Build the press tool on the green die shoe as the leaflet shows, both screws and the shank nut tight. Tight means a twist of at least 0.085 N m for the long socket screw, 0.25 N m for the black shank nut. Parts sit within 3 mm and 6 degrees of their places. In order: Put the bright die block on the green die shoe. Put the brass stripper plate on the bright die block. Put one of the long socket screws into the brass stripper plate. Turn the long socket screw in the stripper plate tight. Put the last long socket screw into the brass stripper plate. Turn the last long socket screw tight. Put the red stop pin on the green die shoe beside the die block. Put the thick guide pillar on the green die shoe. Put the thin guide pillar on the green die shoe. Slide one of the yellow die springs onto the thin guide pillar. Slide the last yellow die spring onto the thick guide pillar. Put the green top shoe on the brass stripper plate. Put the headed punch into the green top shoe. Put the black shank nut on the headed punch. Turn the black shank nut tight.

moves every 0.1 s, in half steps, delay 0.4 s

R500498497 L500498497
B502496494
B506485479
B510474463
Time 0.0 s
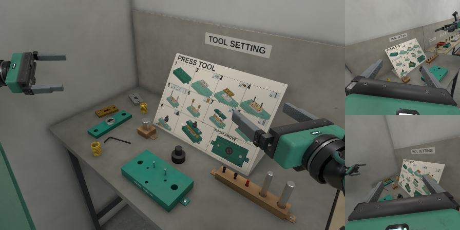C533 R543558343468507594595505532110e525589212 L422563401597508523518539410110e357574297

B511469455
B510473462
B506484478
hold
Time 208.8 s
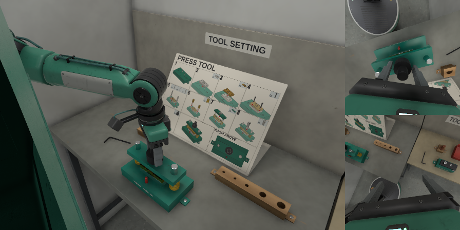C533 R571564282507591542599500485110e569566181 L486611363500600501453499588057e396548384

L499500499501550501500
L499500499501592501500
L499500499501610501500
L499500499503616503500
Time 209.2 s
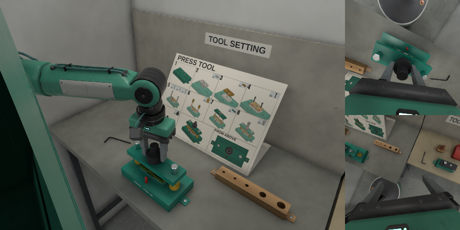C533 R571564282507591542599500485110e569566181 L486611363500600502408499539047e395555378

L499500499503616503500
L499500499504616504500
L499500499504616504500
L500500500504618501500
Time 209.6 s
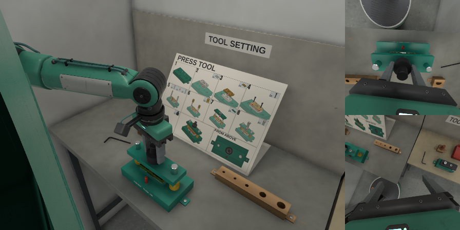C533 R570564282507591542599500485110e569566181 L486611363501600501443500582047e396548383

L500500500504618501500
L500500500504618501500
L500500500504616501500
L500500500503616500500
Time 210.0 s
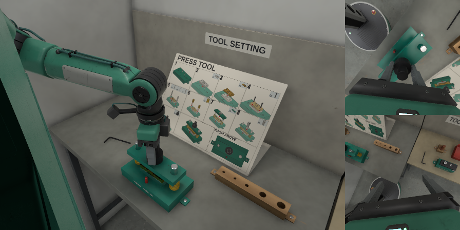C533 R570564282507591542599500485110e569566181 L486611364500600501526499596047e398542389

L500500500503616500500
L501500499503616500500
L500500497503616500500
L500500497503618503500
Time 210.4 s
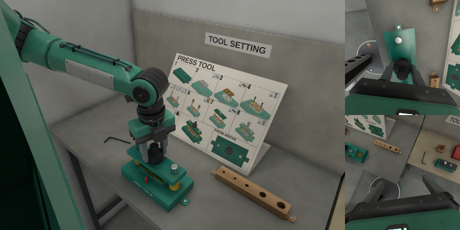C533 R571564282507591542599500485110e569566181 L486612364500600501586500551047e401537393

L500498497503616503500
L500498497503618503500
L500498497503616503500
L500498497503604503500
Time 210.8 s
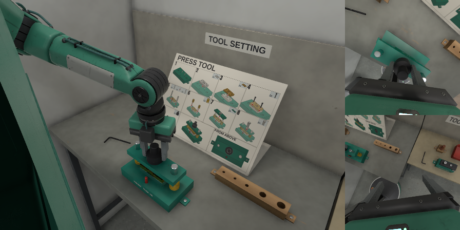C533 R570564282507591542599500485110e569566181 L486612364500600501591500458047e403533396

L500498497503588503500
L500498497503554500500
L499498499
hold
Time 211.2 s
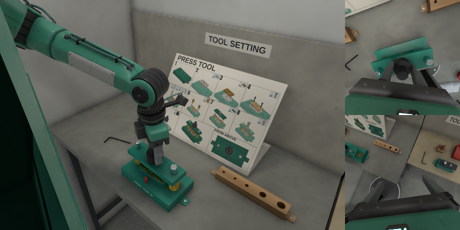C533 R571564282507591542599500485110e569566181 L487612364500600501528501404047e404530398

hold
L499498499503502500510
hold
hold
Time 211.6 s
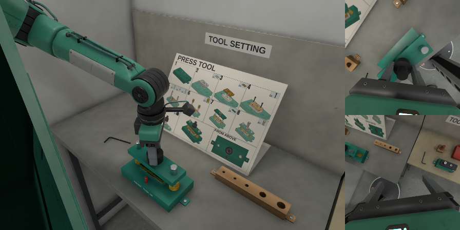C533 R571564282507591542599500485110e569566181 L487612364501600501488501401047e405528399

hold
L500486497
L500462497
L499440499
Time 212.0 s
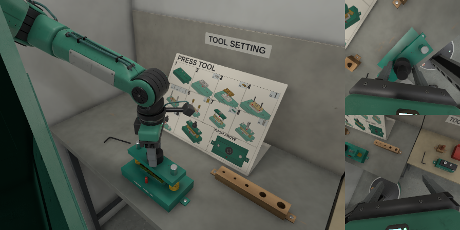C533 R571564282507591542599500485110e569566181 L487612364501600501487501401057e405528399

L496426499500498500500
L486422509500482492500
L471424528498456479500
L457434542501438470500
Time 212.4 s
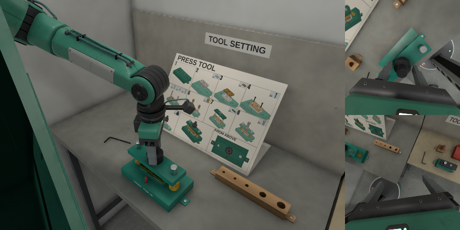C533 R571564282507591542599500485110e569566181 L487608364500600502487502401057e405527399

L450444549503432467500
L452454551509432467500
L453462555513432469500
L459478549513438474500
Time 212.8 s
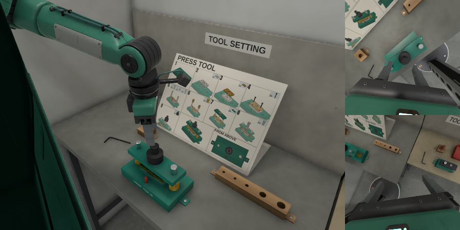C533 R571564282507591542599500485110e569566181 L484593367507600502503502400057e396515399

L467502538512452481500
L478512523508470488500
hold
L497500500501496499500
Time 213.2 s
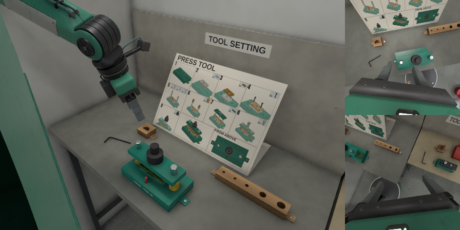C533 R570564282507591542599500485110e569566181 L475583377525596515546502411057e378491392

hold
hold
hold
hold
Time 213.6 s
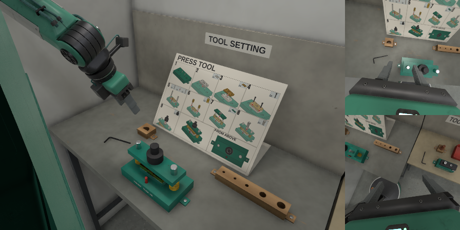C533 R571564282507591542599500485110e569566181 L469583384529591530571501430057e376486390

hold
hold
hold
hold
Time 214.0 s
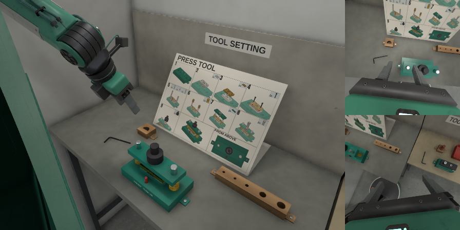C533 R570564282507591542599500485110e569566181 L469583384529590531571501430057e376486390

hold
hold
hold
hold
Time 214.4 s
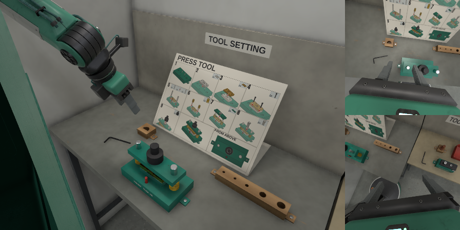C533 R570564282507591542599500485110e569566181 L469583384529590531571501430057e376486390

done
